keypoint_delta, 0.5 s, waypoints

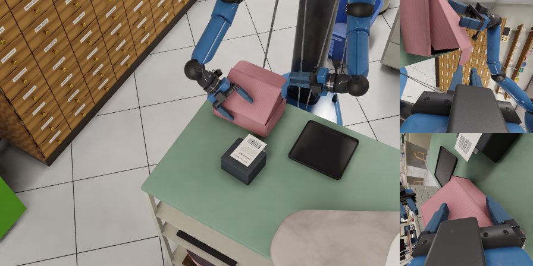R 48 1413 1080, 70 64 -32, -71 65 -27, 90. L 241 1332 1141, -90 22 38, -16 -97 18, 20. Base. Camera 2324, -6 82 57, 100 7 0

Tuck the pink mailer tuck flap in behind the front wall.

R500500500497504499503498501 L436450591496575405525566422
